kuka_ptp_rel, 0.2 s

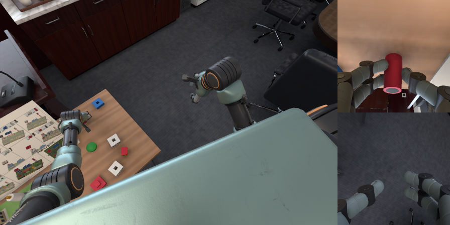R joints -6 17 139 15 -104 43, 424 -267 304, 45 0 -89, 77 -50 39, 27, tips 0 -23 145, 12 22 146, -12 22 146. L joints 26 1 45 -13 -44 -63, 641 293 32, 47 18 -86, -35 94 0, 16, tips 0 17 144, 12 -15 146, -12 -16 146. Torso joints 888. Base. Camera 112 -25 830, 43 -18 -89, -38 -92 0

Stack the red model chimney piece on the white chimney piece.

R: GRIP(27.1)
L: PTP_REL {A1 -0.04, A2 0.00, A3 0.23, A4 0.04, A5 -0.19, A6 -0.06}
L: GRIP(1.3)
L: SET_middle({middle_x 0.0, middle_y -1.2, middle_z 0.1})
